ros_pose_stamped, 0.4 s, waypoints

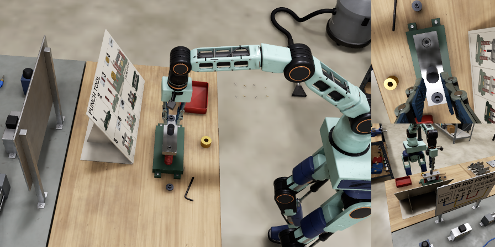R 677 -2 1094, 3 -2 -100, 100 6 3, 28. Base. Camera 739 1086 2410, -6 -63 -77, -100 0 8
pose: {position: {x: 0.6769, y: -0.0016, z: 1.0940}, orientation: {x: 0.685, y: 0.728, z: 0.005, w: 0.018}}
gripper: {position: 0.0279}
base: {forward: 0.0000, left: 0.0000, turn_left: 0.000}

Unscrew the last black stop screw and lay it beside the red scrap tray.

pose: {position: {x: 0.6795, y: -0.0584, z: 1.0883}, orientation: {x: 0.912, y: 0.411, z: 0.004, w: 0.006}}
